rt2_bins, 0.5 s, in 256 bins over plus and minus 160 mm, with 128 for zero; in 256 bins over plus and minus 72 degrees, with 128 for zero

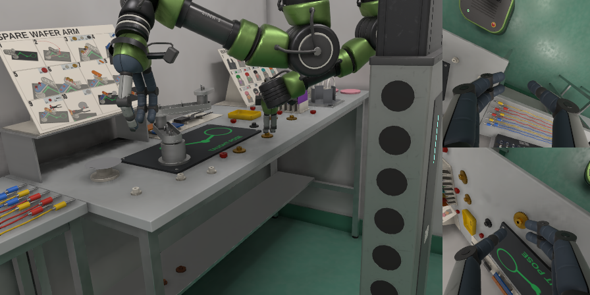R 361 -205 51, 35 -49 -80, -46 65 -60, 29, tips 0 -24 145, 12 23 146, -12 23 147. L 262 464 231, 0 0 -100, -37 93 0, 38, tips 0 28 146, 12 -27 147, -12 -27 147. Base. Camera -308 992 403, 56 -77 -30, -82 -57 -6

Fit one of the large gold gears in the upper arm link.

0 127 122 151 132 131 124 175 128 124 128 128 133 128 128 133 128 141 101 130 128 128 117 178 128 128 128 128 128 128 128 128 128 128 128 128
